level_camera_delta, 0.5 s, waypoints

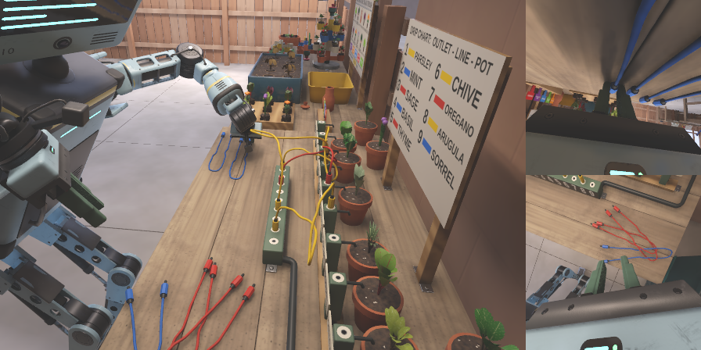R -245 304 409, 41 89 20, 46 -1 -89, 27. L -44 554 1225, 8 70 71, -99 0 11, 13. Base. Camera 1370, 1 50 86, 100 -2 0

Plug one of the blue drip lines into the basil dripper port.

R501500500 L531426469471476452487 B500500500
